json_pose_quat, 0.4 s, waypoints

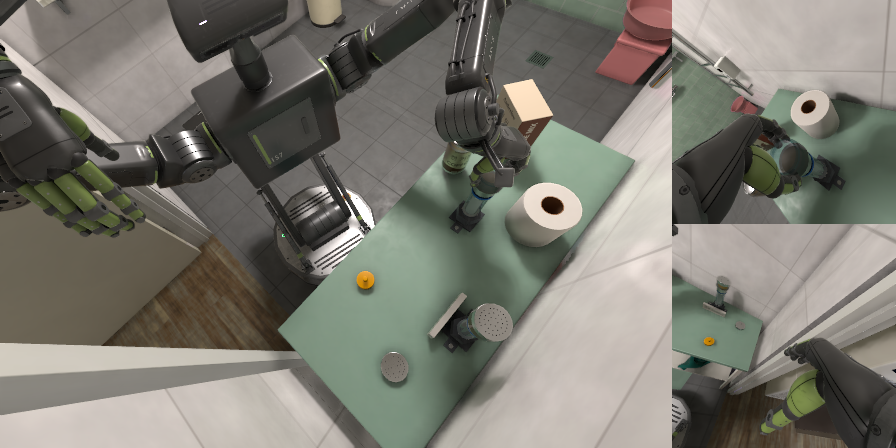R 276 -258 450, 0 0 -100, 100 0 0, 96, tips 15 -12 123, 21 106 124, 4 106 125, -13 107 122, -28 104 102. L 464 284 192, 0 -1 -100, -27 -96 1, 50, tips 16 -13 125, 24 -78 125, 6 -77 125, -10 -43 56, -22 -41 51. Camera 615 -92 743, -40 10 -91, 52 84 -14
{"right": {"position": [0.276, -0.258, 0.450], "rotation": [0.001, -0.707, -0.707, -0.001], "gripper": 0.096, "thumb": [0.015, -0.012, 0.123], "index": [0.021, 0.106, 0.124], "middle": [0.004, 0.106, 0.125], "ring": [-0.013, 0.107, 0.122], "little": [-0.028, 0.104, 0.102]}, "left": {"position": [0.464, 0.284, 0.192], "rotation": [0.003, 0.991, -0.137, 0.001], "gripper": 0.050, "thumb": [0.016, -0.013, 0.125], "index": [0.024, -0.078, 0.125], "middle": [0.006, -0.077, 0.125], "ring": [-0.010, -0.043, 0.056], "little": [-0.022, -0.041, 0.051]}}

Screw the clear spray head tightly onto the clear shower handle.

{"right": {"position": [0.275, -0.257, 0.451], "rotation": [0.001, -0.708, -0.706, 0.000]}, "left": {"position": [0.466, 0.285, 0.190], "rotation": [0.002, 0.834, -0.552, 0.000], "gripper": 0.035, "thumb": [0.015, -0.030, 0.123], "index": [0.023, -0.069, 0.125], "middle": [0.006, -0.071, 0.124], "little": [-0.021, -0.041, 0.051]}}
